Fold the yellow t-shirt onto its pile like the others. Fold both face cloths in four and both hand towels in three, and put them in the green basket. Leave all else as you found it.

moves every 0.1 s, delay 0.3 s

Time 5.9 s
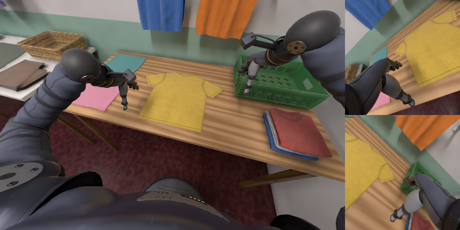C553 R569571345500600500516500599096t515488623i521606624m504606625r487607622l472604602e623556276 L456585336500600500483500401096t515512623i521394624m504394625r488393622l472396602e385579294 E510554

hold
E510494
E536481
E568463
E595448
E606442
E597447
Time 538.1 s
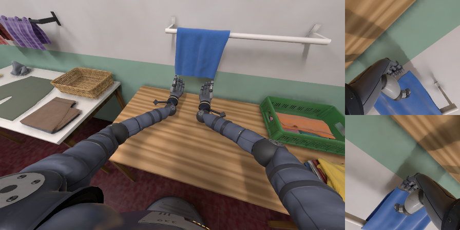C548 R556595404516423562519564574051t515514624i521580625m504580625r487580621l472583609e578590293 L505597420516423561481437425051t515486624i521420625m504420625r488419622l472417609e443599315 E514548

R501490507 L501490507501500500500
R501490502500500500500 L501489502
R500491500 L500490500
R500494500 L500495500
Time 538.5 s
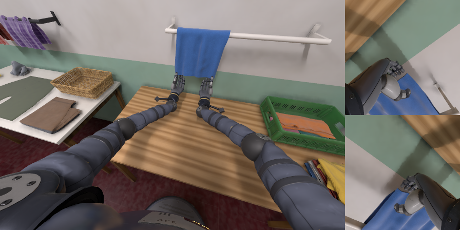C548 R557593410516422560519562576051t515514624i521580625m504580625r487580621l472583609e571588295 L505595425515421559480439423052t515487624i521420625m504420625r488419622l472417609e449596317 E514548

hold
hold
hold
hold
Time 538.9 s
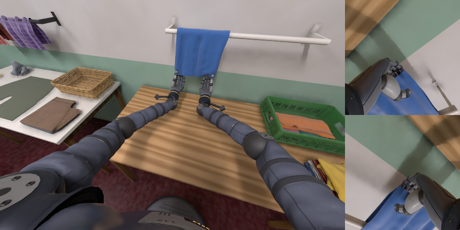C548 R557590410516421560519562576051t515514624i521580625m504580625r487580621l472583609e572587296 L505592426515421559480439423052t515487624i521420625m504420625r488419622l472417609e448595318 E514548

hold
hold
hold
hold
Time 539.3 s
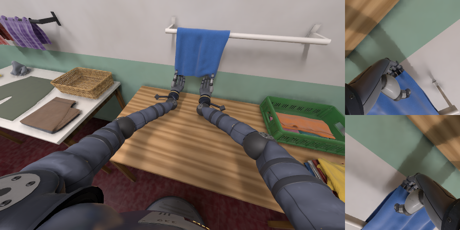C548 R557590410516421560519562576051t515514624i521580625m504580625r487580621l472583609e572587296 L505592426515421559480439423052t515487624i521420625m504420625r488419622l472417609e448595318 E514548

hold
hold
hold
hold
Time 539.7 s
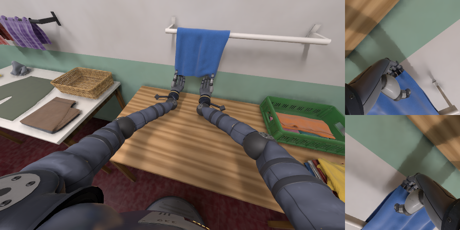C548 R557590410516421560519562576051t515514624i521580625m504580625r487580621l472583609e572587296 L505592426515421559480439423052t515487624i521420625m504420625r488419622l472417609e448595318 E514548

R500503500t500498500i500501500m500501500r500502501l500501500
R500505500t500496500i500504500m500504500r500504500l500504500
R500507500500500499500
R501507501t500497500i500503500m500503500r500503500l500503500
R501504504t500497500i500502500m500503500r500503500l500502500
R502501506t501497500i500503500l500502500
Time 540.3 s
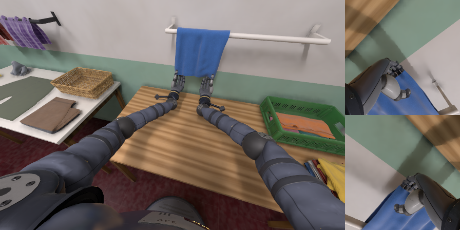C548 R557592411516421560520562576056t515511624i521583625m504583625r487583621l472586609e570587296 L505592426515421559480439423052t515487624i521420625m504420625r488419622l472417609e448595318 E514548

R501498505i500502500
R501497503t500499500
R501494502
R500491500
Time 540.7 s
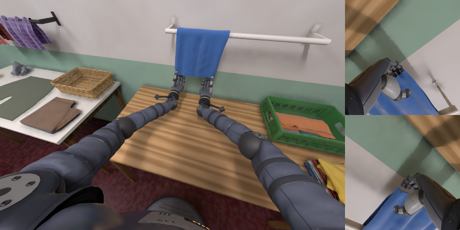C548 R558593412515421560520562576063t515508624i521586625m504586625r487586621l472589609e567587297 L505592426515421559480439423052t515487624i521420625m504420625r488419622l472417609e448595318 E514548

R500492500
R501495500
R500497500
hold
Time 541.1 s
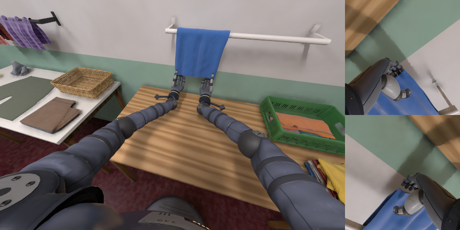C548 R558590413515421560520562576064t515507624i521586625m504586625r487587621l472589609e568586297 L505592426515421559480439423052t515487624i521420625m504420625r488419622l472417609e448595318 E514548

hold
hold
hold
hold
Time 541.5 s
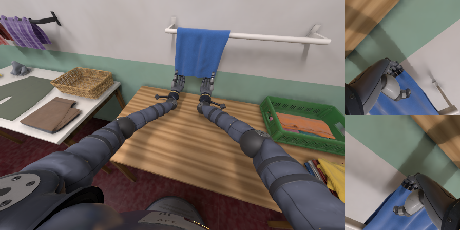C548 R558589413515421560520562576064t515507624i521586625m504586625r487587621l472589609e569586297 L505592426515421559480439423052t515487624i521420625m504420625r488419622l472417609e448595318 E514548

R499500499
hold
hold
hold
Rt500503500i500498500m500499500r500498500l500497500 Lt501497500i500501500m500501500r500502500l500502500
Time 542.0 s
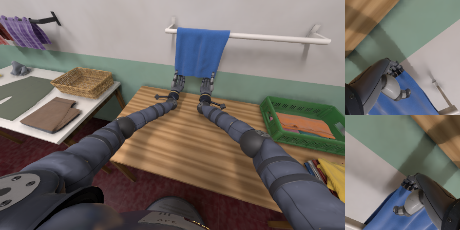C548 R558589413515421560520562576064t515507624i521586625m504586625r487587621l472589609e569586297 L505592426515421559480439423052t515487624i521420625m504420625r488419622l472417609e448595318 E514548

Rt500508500i500496500m500498500r500495500l500494500 Lt501492500i500504500m500502500r500504500l500505500
R500500499t500505500i500495500m500495500l500497500 Lt500499500i500501500m500501500r500504500
Ri500498500m500499500r500495500l500496500 Lt500495500i500503500m500502500r500505500l500505500
R499500499t500506500i500496500m500497500r500496500l500496500 Lt500498500i500503500m500503500l500502500
R499500499t500504500i500495500m500495500r500495500 Lt500497500i500505500m500505500r500505500l500504500
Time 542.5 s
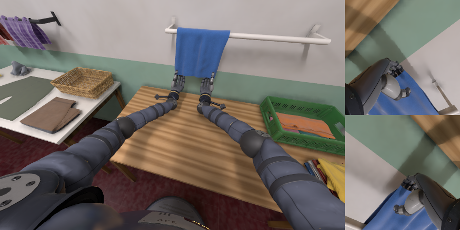C548 R558589413515421560520562576055t515513624i521583625m504584625r487582621l472584610e569586297 L505592426515421559480439423045t515482624i521422625m504421625r488423622l472421609e448595318 E514548

R500500499t500504500i500495500r500496500l500497500 Lt500497500i500505500m500505500
R500500499t500503500i500495500m500495500r500495500l500497500 L500499500i500505500m500505500r500504500l500504500
R500500498t500504500i500495500m500495500r500495500l500497500 Lt500497500i500505500m500505500l500503500
Ri500495500m500495500r500495500l500497500 Lt500497500i500505500m500505500r500504500l500505500
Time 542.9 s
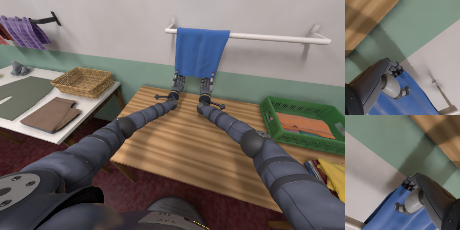C548 R557589412515421560520562576046t515517624i521578625m504579625r487577621l472580610e569586297 L505592426515421559480439423038t515479624i521427625m504426625r488428622l472426609e448595318 E514548

R500500499t500504500i500495500m500495500r500496500l500496500 Lt500497500i500504500m500505500
Rt500504500i500495500m500495500r500495500l500496500 Lt500497500i500505500m500505500r500505500l500505500
R500500499t500504500i500495500m500495500r500496500l500496500 Lt500497500m500504500
R500500499t500504500i500495500m500495500r500495500l500495500 Lt499497500i500505500m500505500r500505500l500504500
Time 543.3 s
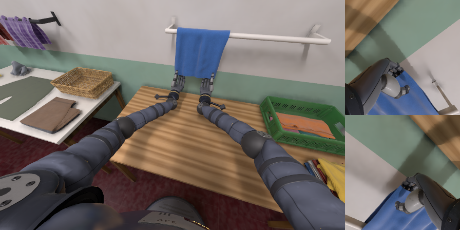C548 R557590412515421560520562576036t515521624i521571625m504573625r487571621l472575610e570586296 L505592426515421559480439423028t515476624i521433625m504432625r488432622l472431609e448595318 E514548

R500500499t500504500i500495500m500495500r500496500l500495500 Lt499497500i500503500r500503500
R499500499t500504500i500495500m500495500r500495500l500495500 Lt500496500i500504500m500505500r500504500l500504500
R499500499501500501500t500505500i500495500m500495500r500495500l500494500 Lt500496500m500503500
R499500499t500505500i500495500m500495500r500495500l500494500 Lt500496500i500504500m500504500r500504500l500505500
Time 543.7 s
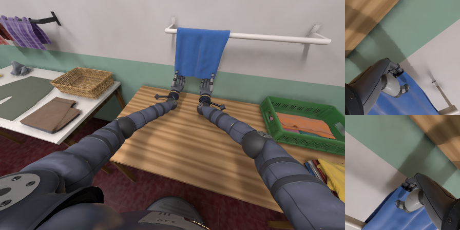C548 R557590412515421560520562576025t515526624i521565625m504566625r487565621l472569610e570586296 L505592426515421559480439423019t515473624i521438626m504438625r488438622l472435609e448595318 E514548

R500500499500500500500t500505500i500495500m500495500r500496500l501494500 Lt500496500l500503500
R500500499t500505500i500494500m500495500r500495500l501494500 L500499499t500496500i500506500m500505500r500506500l500506500
R500500499t500505500i500494500m500495500r500495500l500494500 Lt500496500i500506500m500505500r500506500l500506500
Rt500505500i500494500m500494500r500495500l500494500 Lt500496500i500506500m500505500r500506500l500506500
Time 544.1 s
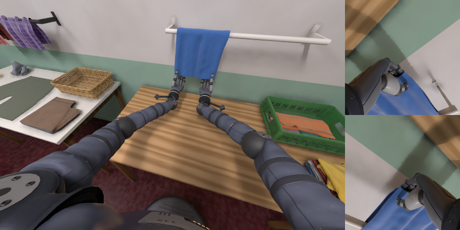C548 R557590411516421559520561576013t515532624i521559626m504560625r487559621l472562610e570587296 L505592426515421559480439423010t515468624i521442626m504442625r488442622l472440610e448595318 E514548

R500500499t500505500i500494500m500494500r500495500l500494500 Lt500496500i500506499m500505500r500506500l500506500
Rt499505500i500494499m500494500r500495500l500494499 Lt500495500i500506498m500505500r500506499l500505500
Rt500507499i500494498m500494499r500495500l500494499 Lt500494500m500506500
Rt500505499m500498499r500495500 Lt500496499i499504499m500502499
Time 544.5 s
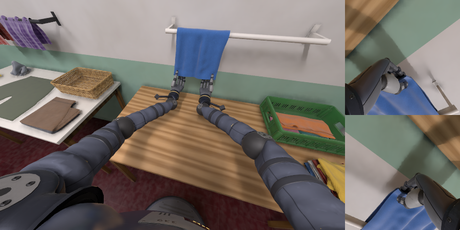C548 R557590411516421559520561576002t515536625i521553626m504553626r487553622l472554610e571587296 L505592426515421559480439423002t515465625i521448626m504448626r488449622l472447610e448595318 E514548

Rt500511497i499492497m501497498 Lt501489497i499508498m500504498
Rt501516494i498490496m501495497 Lt501483494i499511496m501506496
Rt501519493i498488495 Lt502481494i499512496
Rm500494497
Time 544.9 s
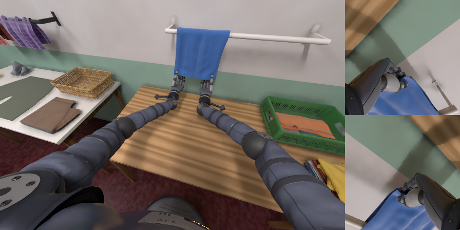C548 R557590411516421559520561576000t515536626i522551626m504552626r487547622l472549609e571587296 L505592426515421559480439423001t515465625i521449626m504450626r488453621l472451610e448595318 E514548

hold
hold
hold
hold
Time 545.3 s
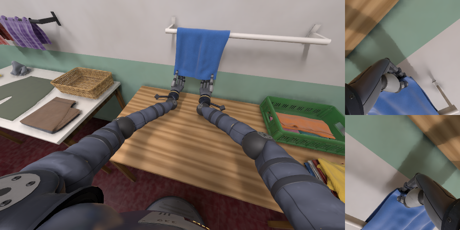C548 R557590411516421559520561576000t515537625i522551626m504551626r487547622l472549609e571587296 L505592426515421559480439423000t515464625i522449626m504450626r488453621l472451610e448595318 E514548

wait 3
R499500494499500500500 L498499494498499500500
R497499487497500501500e521501494 L497497486496499501500
R497497479495500502500e530501491 L495495477495500502500
R495495474494500501500 L494492471494500502500
R495495472493500501500 L494491469494500501500
R495494472493500502500 L495490470493500501500
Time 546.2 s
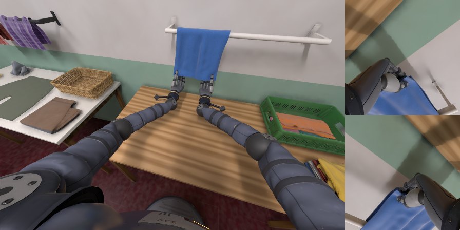C548 R556590407516423562519564574000t515537625i522551626m504551626r487547622l472549609e579587293 L505591421516424563482435426000t515464625i522449626m504450626r488453621l472451610e440599315 E514548

R495492472492500502500 L494489471492500502500e474497496
R495490472491500502500 L494488472492500503500e475493499
R495488471491500503500 L495487472491500503500m500507497
R495485471491500503500 L495485472490499502500
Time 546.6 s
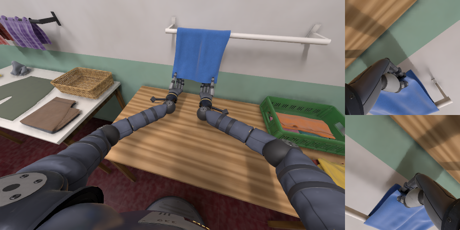C548 R554588395518431570517573567000t515537625i522551626m504551626r487547622l472549609e591588288 L502588408517432571483427434000t515464625i523449626m504450626r488453621l472451610e428601311 E514548

R496483472490500503500 L495484472490499503500
R496483473490500503500 L495483473491500503500
R496483473491501503500 L495483474491500502500
R496483473491501502500 L495483474490499502500
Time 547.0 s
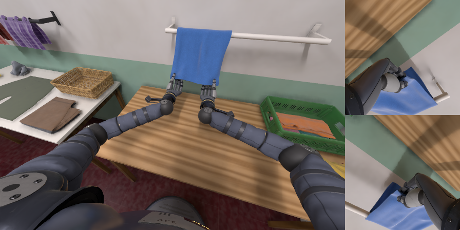C548 R552582383520443580514582555000t515537625i522551626m504551626r487547622l472549609e599586285 L500582396520444580486417446000t515464625i523449626m504450627r488453621l472451610e419597311 E514548

R496482474490500502500e506487501 L495483474490499503500
R496482474490500503500 L495482474490499503500
R496482474490501503500 L495481475490499502500
R496481474490501503500 L495480476490499502500
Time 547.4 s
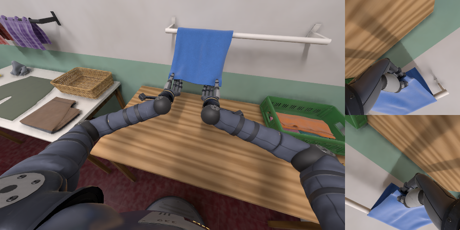C548 R551575371522457588511590542000t515537625i522551626m504552626r487547622l472549609e603582284 L498575384522457588490409459000t515464625i523449626m504449627r488453621l472451610e415592312 E514548

R496480475490501503500 L495480476490499503500
R496481476490501503500 L496481477490499503500
R497485482493501503500 L497485482492499502500
R499490489496501502500 L498489489495499500500
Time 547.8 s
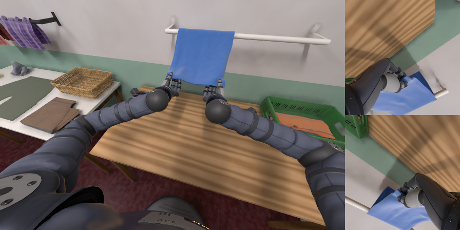C548 R549568359523472593507596527000t515538625i522551626m504552626r487547622l472549609e604577286 L496568373524473593494404473000t515463625i523449626m504449627r488453621l472451610e416587316 E514548

R499495495 L499494496498499500500
R499498499499500500500
hold
hold
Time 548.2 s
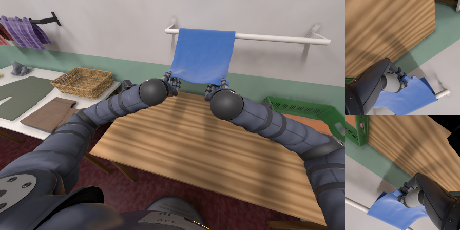C548 R549563352524482595504598517000t515538625i522552626m504552626r487547622l472549609e603574288 L495563366524483595496401483000t515463625i523448626m504449627r488453621l472451610e418583319 E514548

hold
hold
hold
R501500500
hold
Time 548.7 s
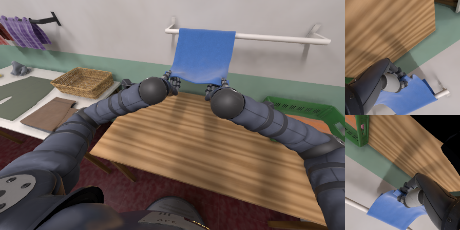C548 R548563352524482595505598517000t515538625i522552626m504552626r487547622l472549609e602574288 L495563366524483596497401483000t515463625i523448626m504449627r488453621l472451610e418583319 E514548

hold
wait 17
B496500499
B483500497
B469500493
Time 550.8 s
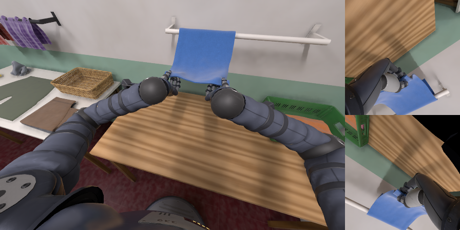C548 R549563352524482595505598517000t515538625i522552626m504552626r487547622l472549609e603574287 L495563366524483596497401483000t515463625i523448626m504449627r488453621l472451610e418583319 E514548

B461500491
B464500491
R499498498 B476500494
hold
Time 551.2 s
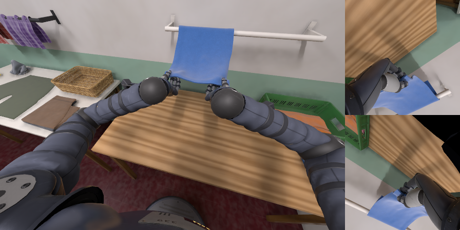C548 R549563352524483595505598517000t515538625i522552626m504552626r487547622l472549609e603574287 L495563366524483596497401483000t515463625i523448626m504449627r488453621l472451610e418583318 E514548

hold
hold
hold
Rr501498499
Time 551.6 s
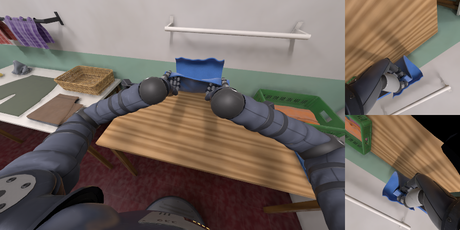C548 R549563352524483595504598517000t515538625i522552626m503552626r487547622l472549609e602574287 L495563366524483596497401483000t515463625i523448626m504449627r488453621l472451610e418583318 E514548

hold
hold
hold
hold
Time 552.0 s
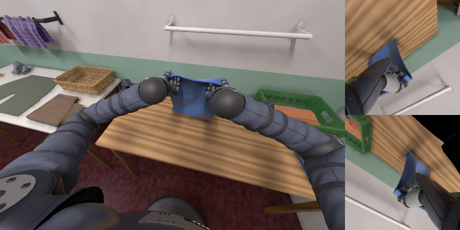C548 R549563352524482595505598517000t515538625i522552626m503552626r488546621l472549609e603574288 L495563366524483596497402483000t515463625i523448626m504449627r488453621l472451610e419583320 E514548

hold
hold
hold
hold
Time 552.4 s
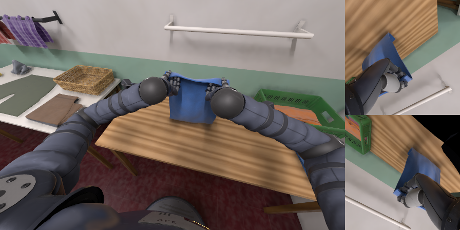C548 R549563352524482595505598517000t515538625i522552626m503552626r488546621l472549609e603574288 L495563366524483596497401483000t515463625i523448626m504449627r488453621l472451610e418583319 E514548

hold
hold
hold
hold
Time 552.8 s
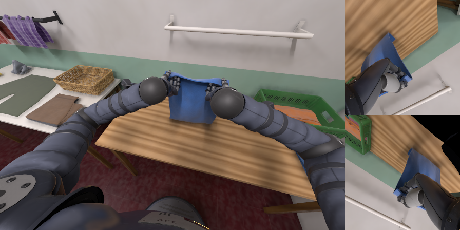C548 R548563352524482595505598517000t515538625i522552626m503552626r488546621l472549609e603574287 L495563366524483596497401483000t515463625i523448626m504449627r488453621l472451610e418583319 E514548

hold
hold
hold
hold
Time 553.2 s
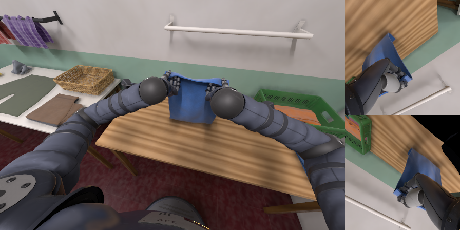C548 R548563352524482595505598517000t515538625i522552626m503552626r488546621l472549609e603574287 L495563366524483596497401483000t515463625i523448626m504449627r488453621l472451610e418583319 E514548

hold
hold
hold
hold
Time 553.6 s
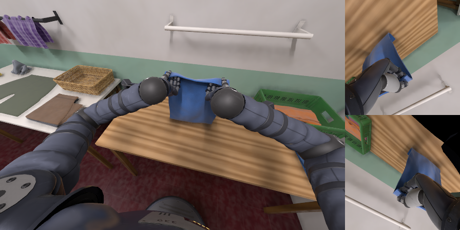C548 R549563352524482595505598517000t515538625i522552626m503552626r488546621l472549609e603574288 L495563366524483596497401483000t515463625i523448626m504449627r488453621l472451610e418583319 E514548

hold
hold
hold
hold
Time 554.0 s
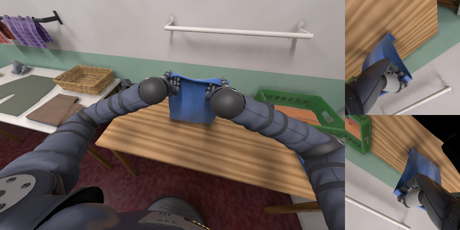C548 R549563352524482595505598517000t515538625i522552626m503552626r488546621l472549609e603574288 L495563366524483596497401483000t515463625i523448626m504449627r488453621l472451610e418583319 E514548

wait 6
Le493486503
Le487472506
Le486467506
Le488466505
Le489468503
